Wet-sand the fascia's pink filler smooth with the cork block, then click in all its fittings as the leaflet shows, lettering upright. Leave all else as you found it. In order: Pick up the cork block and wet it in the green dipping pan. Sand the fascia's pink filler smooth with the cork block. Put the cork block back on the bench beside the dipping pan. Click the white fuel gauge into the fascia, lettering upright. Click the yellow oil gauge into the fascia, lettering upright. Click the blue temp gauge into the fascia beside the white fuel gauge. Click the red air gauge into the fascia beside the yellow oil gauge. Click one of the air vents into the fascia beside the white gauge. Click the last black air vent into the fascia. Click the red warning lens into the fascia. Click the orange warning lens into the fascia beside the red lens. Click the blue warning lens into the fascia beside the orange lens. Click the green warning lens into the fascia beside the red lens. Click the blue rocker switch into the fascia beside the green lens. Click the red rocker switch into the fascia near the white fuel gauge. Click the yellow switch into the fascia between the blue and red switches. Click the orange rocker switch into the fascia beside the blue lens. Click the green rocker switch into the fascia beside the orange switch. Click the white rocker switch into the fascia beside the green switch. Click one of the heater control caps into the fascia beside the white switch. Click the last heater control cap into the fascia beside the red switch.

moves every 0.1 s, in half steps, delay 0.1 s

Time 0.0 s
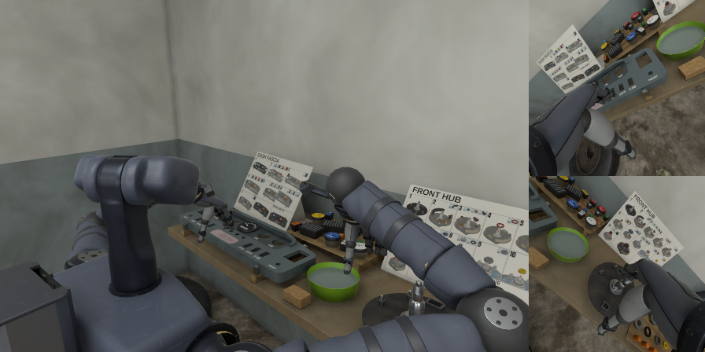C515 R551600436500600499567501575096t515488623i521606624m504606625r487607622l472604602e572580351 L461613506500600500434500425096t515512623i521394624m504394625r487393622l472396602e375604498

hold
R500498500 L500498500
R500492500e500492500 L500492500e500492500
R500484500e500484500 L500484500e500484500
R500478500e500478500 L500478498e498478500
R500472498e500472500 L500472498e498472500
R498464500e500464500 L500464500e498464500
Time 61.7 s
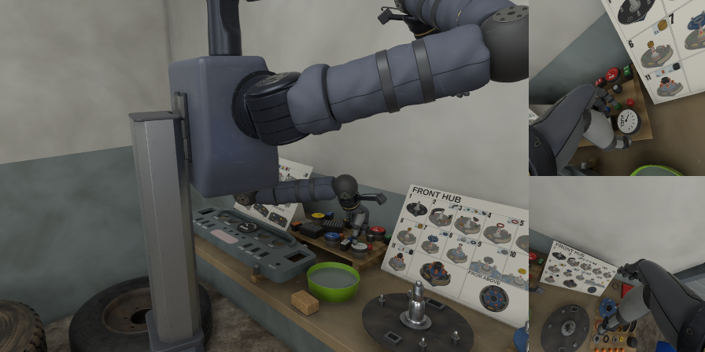C515 R597513465499600500591501541096t515488623i521606624m504606625r487607622l472604602e581493379 L574630530500600500445500416043t515493624i515413625m506456574r490460566l479461560e483590534

hold
hold
L502514502
L502526502
L500530500500502498500
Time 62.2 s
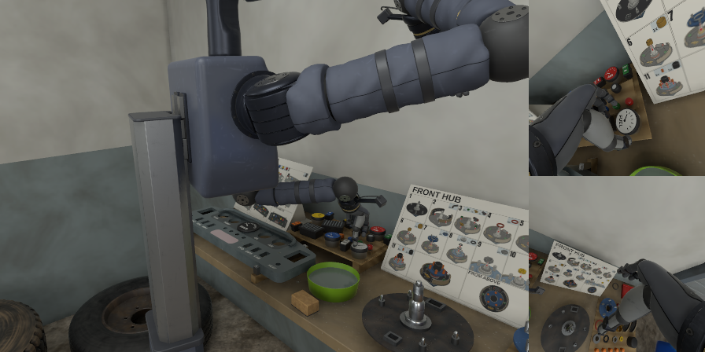C515 R597513465499600500591501541096t515488623i521606624m504606625r487607622l472604602e581493379 L574633530500600500445500416043t515493624i515413625m506456574r490460566l479461560e483590533

L500528500
L498522500500500500500
L500514500
L500506500
L500502500
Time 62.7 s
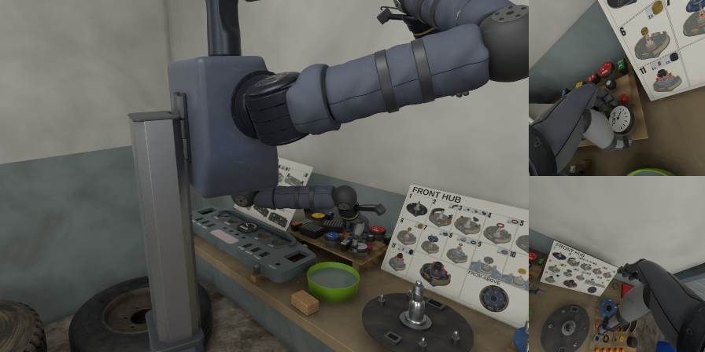C515 R597513465499600500591501541096t515488623i521606624m504606625r487607622l472604602e581493379 L574638530500600500445500417043t515493624i515413625m506456574r490460566l479461560e482591533

Lt500495500i500504500
Lt500494500i500510500
Li500504500
Lt500496500
Lt500495500i500505500
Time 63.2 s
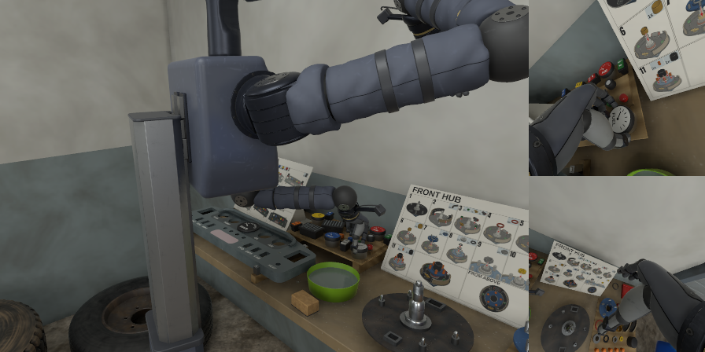C515 R597513465499600500591501541096t515488623i521606624m504606625r487607622l472604602e581493379 L574638530500600500445500417036t515488624i515418626m506456574r490460566l479461560e482591533

Lt501485499i502517498m500500497r500500497l500500498
Lt502475495i503528494
Lt502472494i503529493m500500497r500500497l501500497
Lt502470494i503530493m500500497r500500497
Li503529493m500500497r500500497l501499498
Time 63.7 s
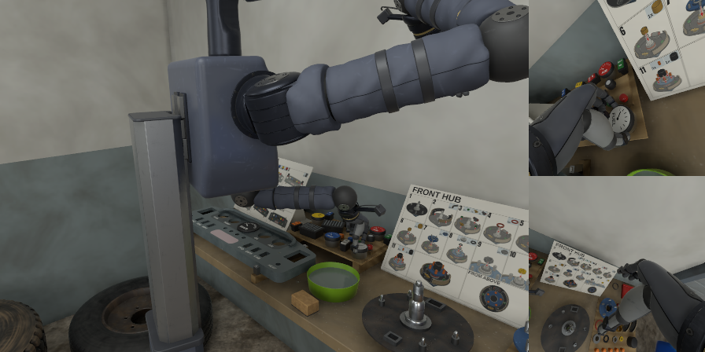C515 R597513465499600500591501541096t515488623i521606624m504606625r487607622l472604602e581493379 L574639530500600500445500417033t515486624i515421625m506456570r490460562l479461557e482591533

Lt502473495i503527494m500500497r500500497l500500498
Lt502476495i503524495m500500497r500500497l500500498
Lt501479496i502521496m500500497l500500498
L500496500t501482497i502518497m500500497r500499497l500499498
L500474500m500500497l500499498
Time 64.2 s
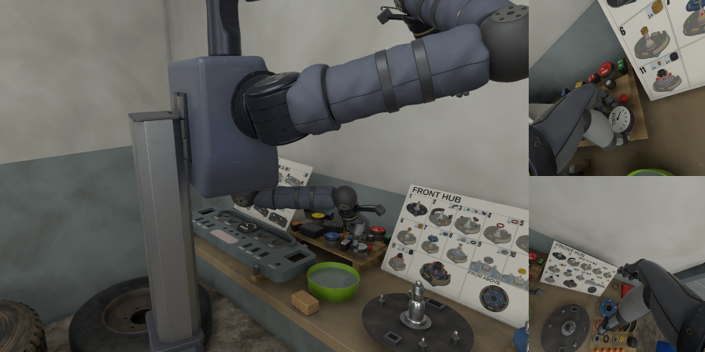C515 R597513465499600500591501541096t515488623i521606624m504606625r487607622l472604602e581493379 L574638530500600500445500417033t515487624i515421625m506456565r491460558l479460553e482591533

L496448502500498500500t501483498i502517498m500499498l500499498
L479438516500492500500m500499498r499499499
L457442532500484500500t501481497i502519497l500499499e476498522
L426464552500472500500t501479497i502520496r499498499e450502526
L404488570500464500500e430504524
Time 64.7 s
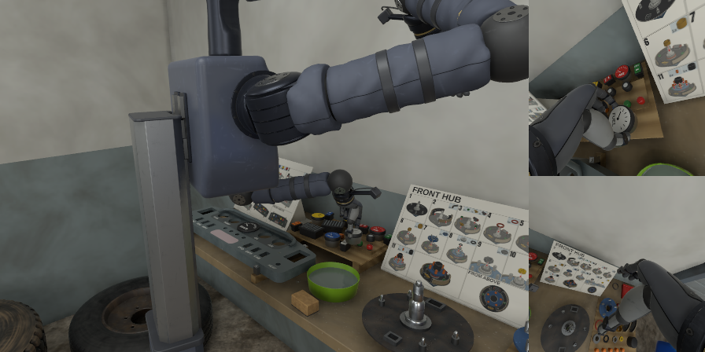C515 R597513465499600500591501541096t515488623i521606624m504606625r487607622l472604602e581493379 L565625537501600500455500410034t515487624i516421626m506455562r490458556l478458551e477591537

L394500575500462500500i501521496e419504521
L396500575500460500500e421500519
L396500575500460502500e423496516
L396502575500460502500e425490514
L396502577500458502500t501480497i502519497e425488512
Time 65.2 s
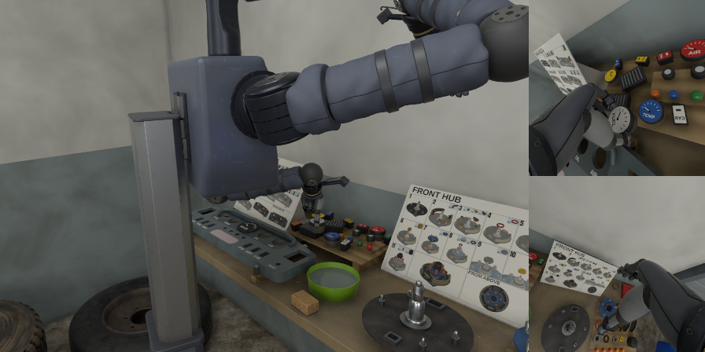C515 R597513465499600500591501541096t515488623i521606624m504606625r487607622l472604602e581493379 L537625558501600500491500400034t515487624i514422625m506455562r490457556l478458551e455590542

L394500577500458500500e427486510
L394500575500460500500e428484508
L396500575500462502500t501481497i503518497e434480504
L396500575500460502500e440478501
L396498575502460502500e444480501
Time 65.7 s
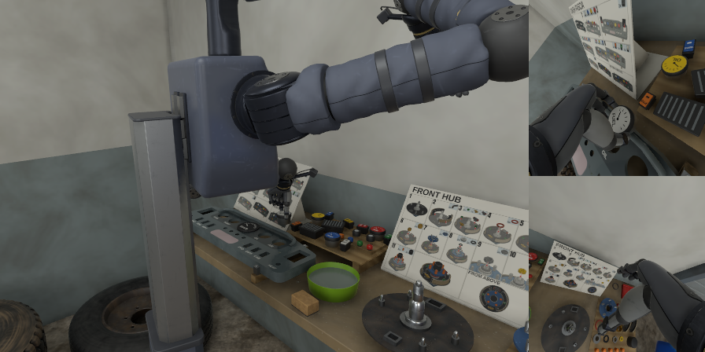C515 R597513465499600500591501541096t515488623i521606624m504606625r487607622l472604602e581493379 L509625579501600499528499404034t515487624i515421626m506455562r490457556l478458551e436585544

L396498575502460502500t501479497i502520496e450480498
L398500575500460502500t501478497i502522496e456482498
L396500575500460500500t501477496e464482497
L396500577500460500500e468484499
L396498575500460502500t501478497e476486502
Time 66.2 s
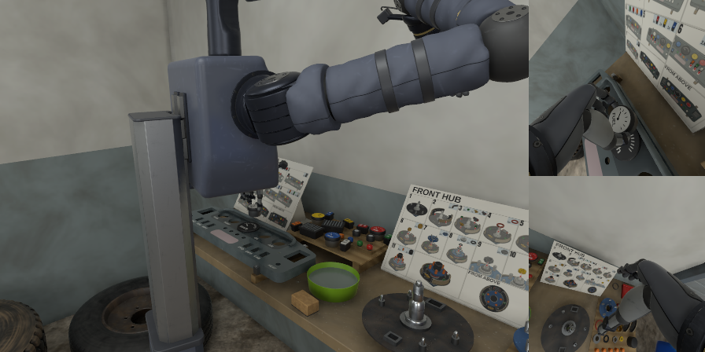C515 R597513465499600500591501541096t515488623i521606624m504606625r487607622l472604602e581493379 L481625600501600499562499421034t515487624i516421626m506455562r490457556l478458551e424580544

L398498575502462502500e484488505
L400500573502462502500e489488509
L407504566500464502500t501479496i501520496e495490514
L428518550500472502500
L455532534502482502500
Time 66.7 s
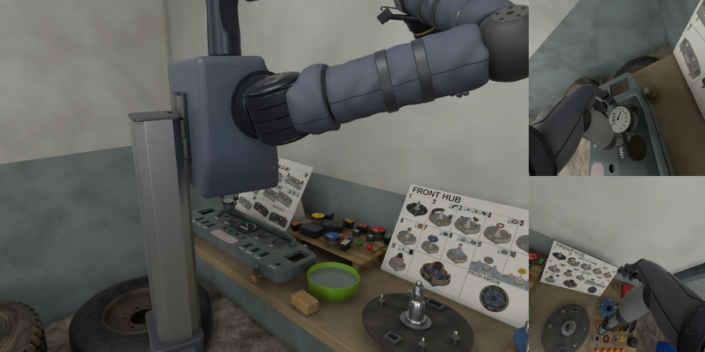C515 R597513465499600500591501541096t515488623i521606624m504606625r487607622l472604602e581493379 L456627619500600499584499446034t515487624i515421625m506455562r490457556l478458551e421578546

L479534516
L494528502500498500500t502480497
L500516498i502519497
Lt501481497
Li502518497
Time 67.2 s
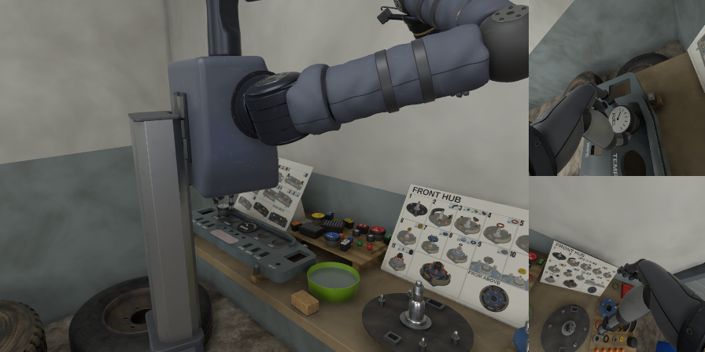C515 R597513465499600500591501541096t515488623i521606624m504606625r487607622l472604602e581493379 L453634621500600500586500449034t516487624i515421625m506455562r490457556l478458551e423579546

hold
hold
L500502500502506502500
L498504500502510502500
L498504498
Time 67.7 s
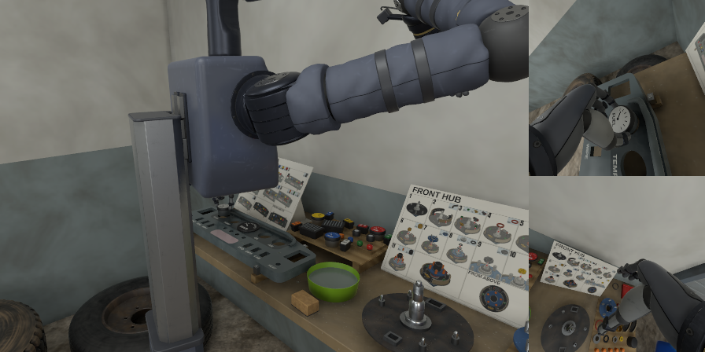C515 R597513465499600499591501541096t515488623i521606624m504606625r487607622l472604602e581493379 L453634621499600501584501446034t516487624i515421625m506455562r490457556l478458551e422578545

L500504498
L500506500
L500508500
L502512500
L502518500
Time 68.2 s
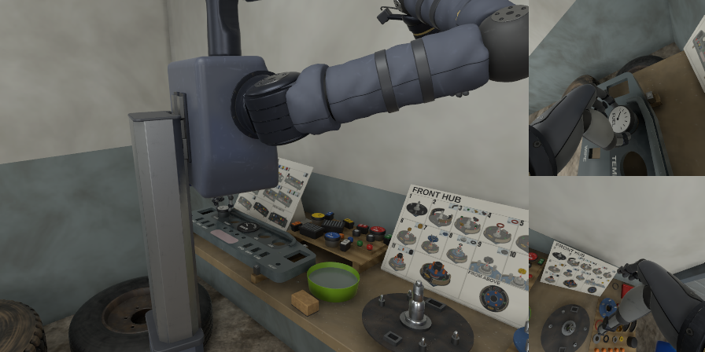C515 R597513465499600499591501541096t515488623i521606624m504606625r487607622l472604602e581493379 L453636621500600501584501445034t516487624i515421625m506455562r490457556l478458551e422579545

L500520500
L498520500
L498514500
L500508498
L502504500
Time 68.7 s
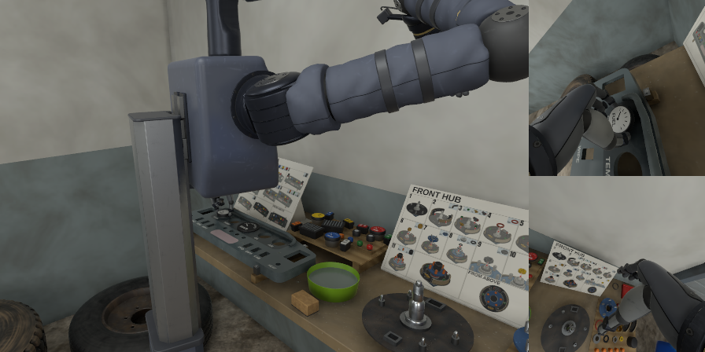C515 R597513465499600499591501541096t515488623i521606624m504606625r487607622l472604602e581493379 L452641621499600501584501446034t515487624i515421625m506455562r490457556l478458551e424580544

hold
hold
L500500500t500485498i502515498
Lt500495500i501505500
Lt500501500i500499500
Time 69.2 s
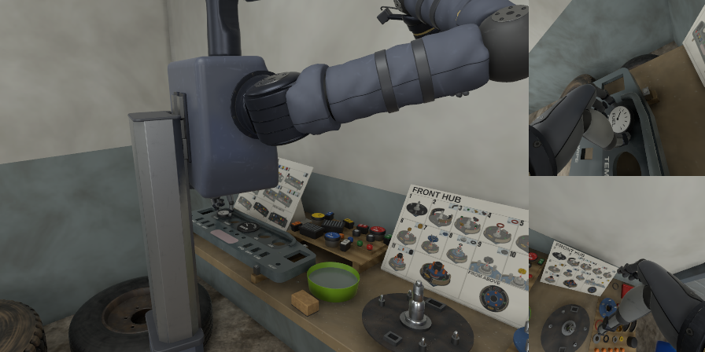C515 R597513465499600500591501541096t515488623i521606624m504606625r487607622l472604602e581493379 L453641621500600501584501446034t515487624i515421626m506455562r490457556l478458551e424580544

Lt500502500i499498500
Lt500503500i499497500
Lt500504500i500496500
Lt500505500i500494500m500501505r500502504l501502502
Li500496500m500501506r500501504l500501503
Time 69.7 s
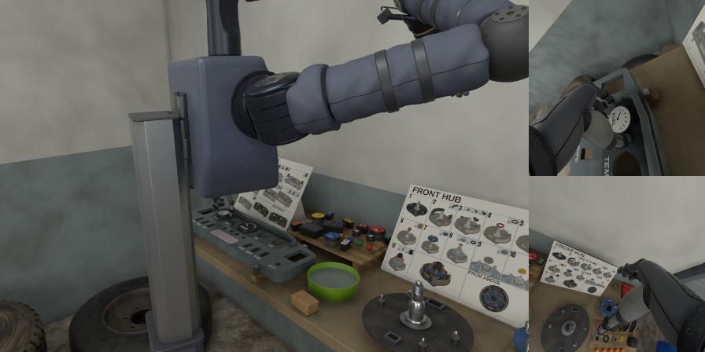C515 R597513465499600500591501541096t515488623i521606624m504606625r487607622l472604602e581493379 L453641621500600501584501446042t515492624i515415626m506456564r490458557l478459552e424580544

L500496500t500501500m500500507r500502507l500502506
L500478500m500500506l500500504e488490505
L500460498t500499500m500500505r500501505
L498470498r500500502l501500502
Lt500496500i500502500m500500502r500500502l501501503
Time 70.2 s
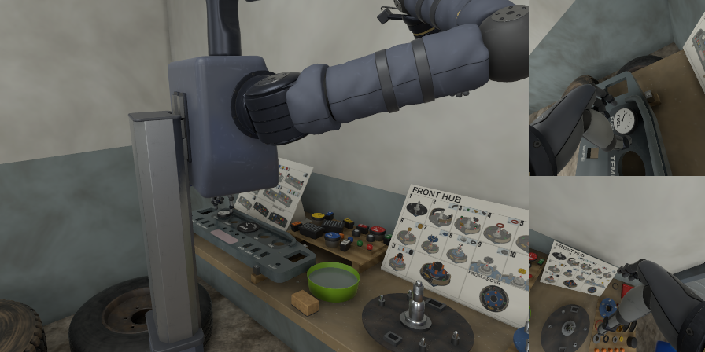C515 R597513465499600500591501541096t515488623i521606624m504606625r487607622l472604602e581493379 L453636621500600501584501445043t515493624i514413626m506456573r490460565l478460557e422578545

L500502498t500488500i500510500
L500502498498500500500i500511500
L500502498t500490500i500511500
L500502500500500498500t500492500
Lt500499500i500507500
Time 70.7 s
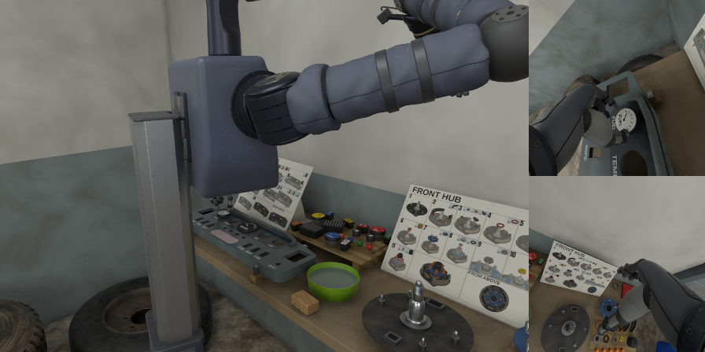C515 R597513465499600499591501541096t515488623i521606624m504606625r487607622l472604602e581493379 L453636621500600500584500445023t515479624i515426626m506456574r490460566l479461560e422578545

L500504498t500498500
L500506498t501498500i501505499
L500510500t501488498i502512497m500500498r500500498l500500498
L500516500t500499500i500502500m500500501r500499500l501500500
L500520500t499501501i499496501m500500501r500500501l500500501
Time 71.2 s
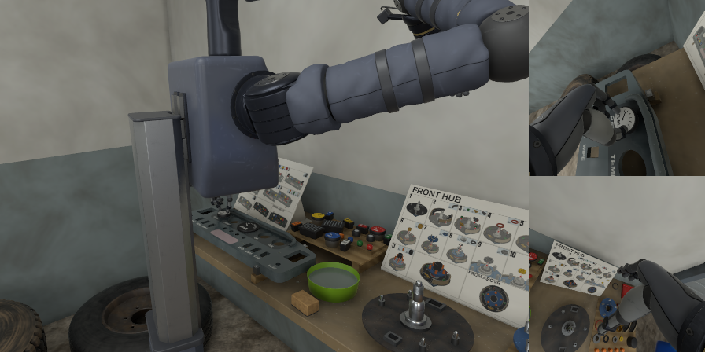C515 R597513465499600500591501541096t515488623i521606624m504606625r487607622l472604602e581493379 L452638620500600500584500446010t515472623i516437624m506456573r490460565l479461559e422579545

L500518500t500504501r500500501l500500501
L500524498t500505501i499492501
L498526500t500506501i499491501
L498528500t500508502i499490502
Lt501509502i499490502
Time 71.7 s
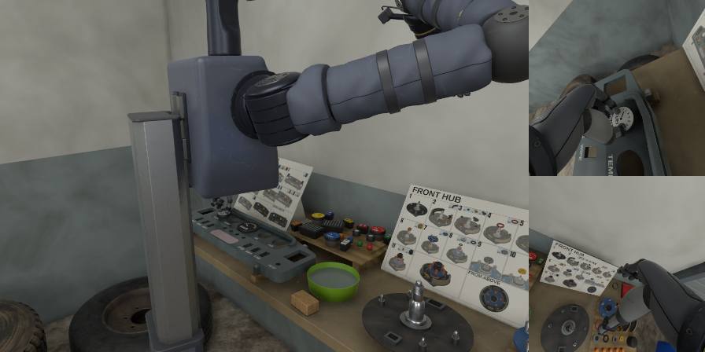C515 R597513464499600500591501541096t515488623i521606624m504606625r487607622l472604602e581493379 L453639620501600501584500445010t514471623i515435624m506456575r490460566l478461560e423579545

Lt501510502i499489502
Lt501511502i499488502
Lt502512502i499487502
L498522500t502517502i499483502
L498500500t502528501i499472501
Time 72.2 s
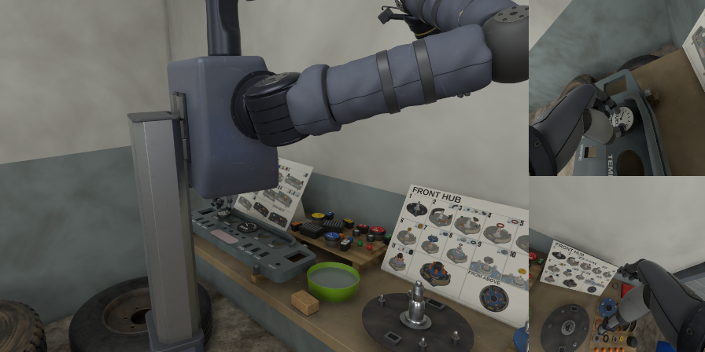C515 R597513464499600500591501541096t515488623i521606624m504606625r487607622l472604602e581493379 L453639620501600501584500445011t514471623i516434624m506456574r490460566l478461560e423579544

L502474498498502500500t503537499i500464499
L515444493500506502500t500517498i500476497
L536430477502512502500t499499499i501501499e487486507
L568452454500520504500t499491501i500511501e499494506
L597482438499530506500t499493501i500511502e518508504
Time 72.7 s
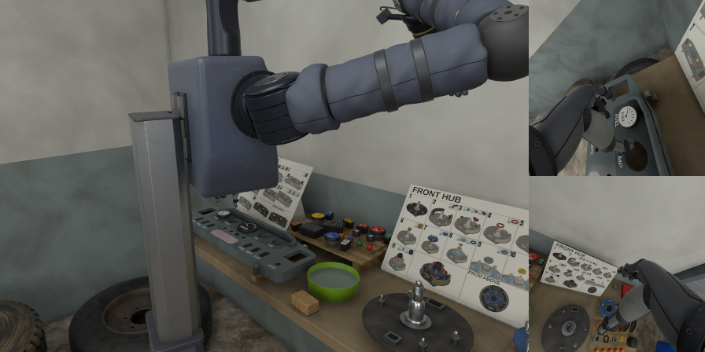C515 R596513465499600499591501541096t515488623i521606624m504606625r487607622l472604602e581493379 L461627615499600501578501438049t516496624i515408624m506456574r490460566l478461560e421578545

L613498432499534508500e533516507
L615502434499534508500e541518511
L615502434497534506500e549518512
L613502432495536506500
L611500431497536506500
